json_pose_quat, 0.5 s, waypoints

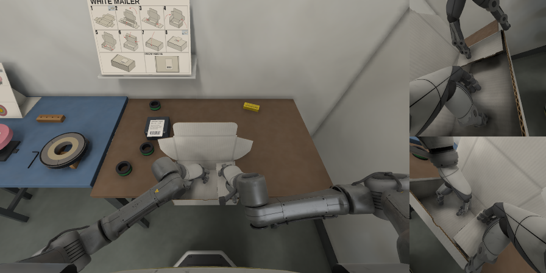R 417 -91 92, -3 -2 -100, 96 28 -3, 104, tips 9 -10 133, 26 111 135, 6 114 135, -11 113 132. L 461 34 18, 1 -1 -100, -50 86 -1, 59, tips 12 -12 134, 25 -85 135, 6 -89 135, -11 -89 131. Base. Head 0 52. Camera 125 -1 781, 62 0 -78, 0 -100 0
{"right": {"position": [0.417, -0.091, 0.092], "rotation": [0.007, -0.598, -0.801, 0.015], "gripper": 0.104, "thumb": [0.009, -0.010, 0.133], "index": [0.026, 0.111, 0.135], "middle": [0.006, 0.114, 0.135], "ring": [-0.011, 0.113, 0.132]}, "left": {"position": [0.461, 0.034, 0.018], "rotation": [0.001, -0.260, 0.966, -0.005], "gripper": 0.059, "thumb": [0.012, -0.012, 0.134], "index": [0.025, -0.085, 0.135], "middle": [0.006, -0.089, 0.135], "ring": [-0.011, -0.089, 0.131]}, "base": [0.000, 0.000, 0.000], "head": [0.000, 0.899]}

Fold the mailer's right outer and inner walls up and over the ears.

{"right": {"position": [0.425, -0.118, 0.090], "rotation": [0.047, -0.369, -0.921, 0.112], "index": [0.025, 0.112, 0.135], "middle": [0.007, 0.112, 0.136]}, "left": {"position": [0.460, 0.036, 0.004], "rotation": [0.000, -0.260, 0.966, -0.013], "gripper": 0.058, "thumb": [0.012, -0.014, 0.134], "index": [0.025, -0.088, 0.136], "middle": [0.006, -0.089, 0.136]}, "head": [-0.001, 0.899]}
